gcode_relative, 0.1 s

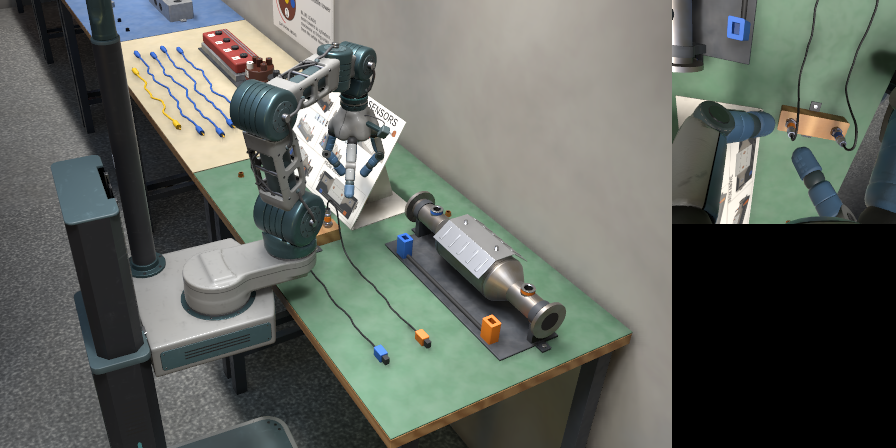R 423 118 223, 0 0 -100, -88 47 0, 30, tips 0 -25 157, 123 0 139, 0 24 156, -123 0 139. Base. Camera -210 -1246 1118, 33 75 -57, 92 -40 0

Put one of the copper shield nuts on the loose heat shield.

G91 G1 X-6.6 Y19.8 Z-5.6 A0.0 B0.0 C0.0 S29.5
M100 (thumb) 0.0 -3.1 1.7
M100 (index) 1.1 0.0 -1.5
M100 (middle) 0.0 4.4 1.4
M100 (ring) -2.1 0.0 -2.0
